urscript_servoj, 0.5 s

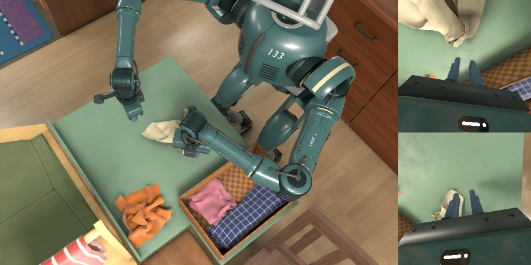R joints 110 26 -114 83 -70 79 62, 518 -128 88, -1 0 -100, -18 -98 0, 24. L joints 89 30 -86 102 90 -94 -67, 438 90 69, -1 0 -100, -66 75 1, 22. Torso joints 247. Base. Camera 734 437 1212, -28 -31 -91, -79 61 4
servoj([1.9138, 0.4523, -1.9811, 1.4569, -1.2204, 1.3710, 1.0871]) # right
rq_move(199) # right
servoj([1.5470, 0.5284, -1.4948, 1.7822, 1.5744, -1.6424, -1.1690]) # left
rq_move(204) # left
set_torso([0.247])
set_base([0.000, 0.000, 0.0000])

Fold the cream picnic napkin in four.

servoj([1.5336, 0.4860, -1.4925, 1.7132, 1.5603, -1.6396, -1.5142]) # left
rq_move(197) # left
